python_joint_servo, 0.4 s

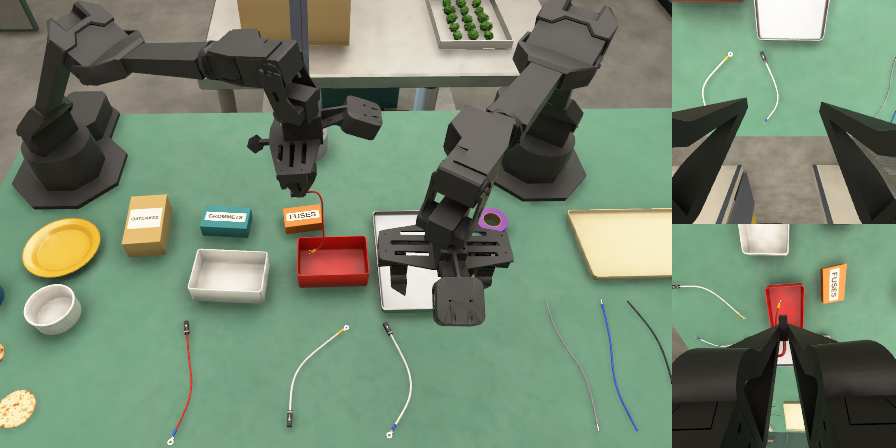R joints 63 37 38 0 100 -27, 305 7 202, 4 7 -100, -100 0 -4, 6. L joints 37 29 59 -1 93 34, 460 176 174, 2 1 -100, 5 100 1, 66. Camera 793 36 736, -62 3 -78, 3 100 1
right.servo_j([1.097, 0.652, 0.666, 0.000, 1.743, -0.473])
right.gripper.move(0.006)
left.servo_j([0.641, 0.498, 1.023, -0.019, 1.615, 0.589])
left.gripper.move(0.066)

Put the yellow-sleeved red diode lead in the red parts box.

right.servo_j([1.099, 0.741, 0.674, -0.001, 1.712, -0.483])
right.gripper.move(0.003)
